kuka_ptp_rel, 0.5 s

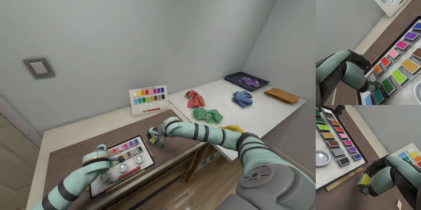R joints 24 58 -35 119 58 -69 55, 447 -226 76, 1 6 -100, 94 33 3, 27, tips 12 19 104, 18 58 105, 4 59 105. L joints 42 20 -54 104 34 -105 98, 478 15 70, 13 0 -99, -99 3 -13, 37, tips 13 -14 105, 18 -64 105, 3 -64 106. Torso joints 286. Base. Camera 116 -46 626, 67 -41 -62, -49 -87 4

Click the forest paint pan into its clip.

R: PTP_REL {A1 9.68, A2 -21.69, A3 -6.97, A4 -6.55, A5 -10.71, A6 -17.95, A7 19.46}
R: GRIP(11.5)
L: PTP_REL {A1 -2.19, A2 12.57, A3 6.20, A4 11.74, A5 12.10, A6 0.86, A7 -7.87}
L: GRIP(37.0)
